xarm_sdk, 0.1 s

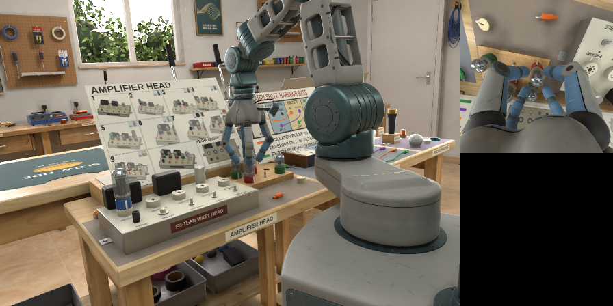R 463 -235 92, 0 0 -100, 78 62 0, 42, tips 0 -30 157, 31 0 158, 0 31 158, -30 0 157. Base. Camera -30 525 306, 57 -79 -22, -82 -58 -7
arm.set_servo_cartesian([462.9, -235.3, 92.0, 179.9, 0.0, 128.3])
arm.set_gripper_position(223)
arm.move_thumb(0.0, -30.5, 157.5)
arm.move_index(30.6, 0.0, 157.8)
arm.move_middle(0.0, 30.6, 157.7)
arm.move_ring(-30.4, 0.0, 157.1)
base.move(0.0, 0.0, 0.0)

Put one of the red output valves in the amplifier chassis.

arm.set_servo_cartesian([462.7, -235.1, 83.6, 179.9, -0.1, 128.3])
arm.set_gripper_position(222)
arm.move_index(30.0, 0.0, 157.4)
arm.move_middle(0.0, 30.6, 157.8)
arm.move_ring(-30.5, 0.0, 157.1)
